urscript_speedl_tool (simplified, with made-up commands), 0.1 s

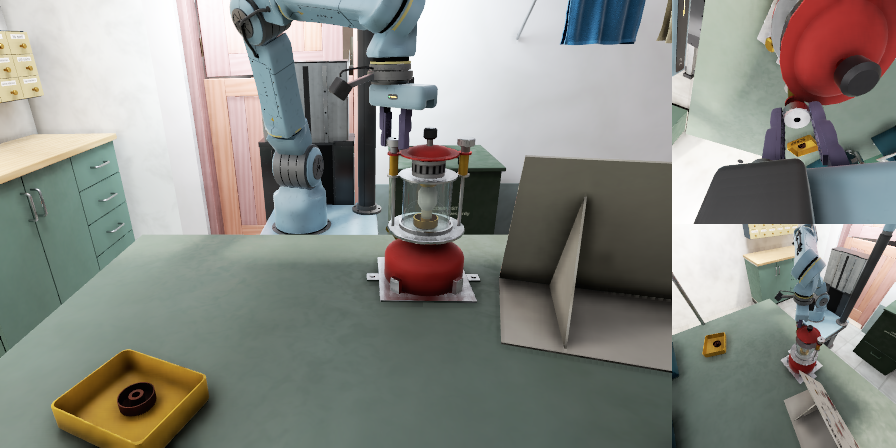R 83 147 710, 0 100 -1, 68 0 -73, 26. Base. Camera 405, -1 39 92, 100 3 0

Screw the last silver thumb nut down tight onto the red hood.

speedl(in_tool([0.023, 0.001, 0.000, 0.01, 0.00, 1.90]), a=5)
rq_move(195)
set_base([0.000, 0.000, 0.00])
